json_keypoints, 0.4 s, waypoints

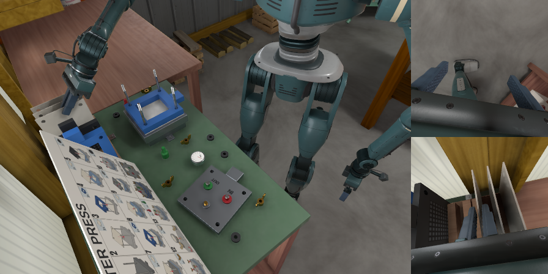R 538 -543 1005, 63 -32 -71, -45 -89 1, 11. L 97 328 495, -1 -1 -100, 99 -17 -1, 110. Camera 853 134 1533, -55 -35 -75, -46 88 -7
{"right": {"points": [462.7, -505.0, 1090.6, 545.0, -529.4, 1005.3, 530.9, -557.5, 1005.5]}, "left": {"points": [97.4, 328.4, 615.2, 160.7, 316.5, 494.8, 32.6, 338.6, 495.5]}}

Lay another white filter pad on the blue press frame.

{"right": {"points": [462.7, -505.2, 1091.6, 542.5, -534.8, 1006.4, 533.6, -552.6, 1006.5]}, "left": {"points": [97.6, 328.0, 615.0, 160.9, 316.1, 494.7, 32.8, 338.2, 495.3]}}
